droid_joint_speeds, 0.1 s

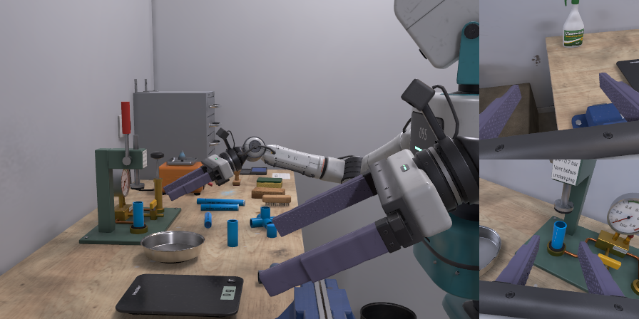R joints 38 50 -21 80 -103 43 -24, 702 -373 114, 84 35 -41, 38 -93 0, 62. L joints -18 50 63 137 -102 81 13, 407 426 237, 87 -12 -47, -7 -99 11, 128. Torso joints 357. Camera 409 953 418, 8 -98 -16, -100 -8 0

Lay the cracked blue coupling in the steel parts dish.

[0.19, -0.27, -0.13, -0.38, -0.05, -0.07, -0.20, 0.51, 0.00, 0.00, -0.01, 0.00, 0.00, 0.00, 0.00, 0.00, 0.000]
